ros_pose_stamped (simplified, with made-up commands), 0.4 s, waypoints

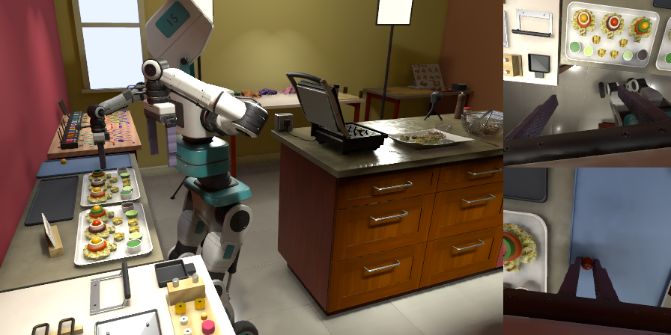R 329 -438 21, 0 0 -100, -28 -96 0, 25. L 330 340 277, 0 0 -100, 0 -100 0, 128. Base. Camera 749 1414 648, -54 -77 -34, -82 57 0
right_pose: {position: {x: 0.3291, y: -0.4375, z: 0.0209}, orientation: {x: 0.990, y: -0.143, z: 0.000, w: 0.001}}
right_gripper: {position: 0.0251}
left_pose: {position: {x: 0.3301, y: 0.3396, z: 0.2771}, orientation: {x: 1.000, y: 0.000, z: 0.000, w: 0.000}}
left_gripper: {position: 0.1280}
base: {forward: 0.0000, left: 0.0000, turn_left: 0.000}

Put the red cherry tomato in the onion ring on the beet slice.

right_pose: {position: {x: 0.3322, y: -0.4296, z: 0.0535}, orientation: {x: 0.989, y: -0.147, z: 0.000, w: 0.001}}
right_gripper: {position: 0.0247}
base: {forward: -0.0001, left: 0.0000, turn_left: 0.000}
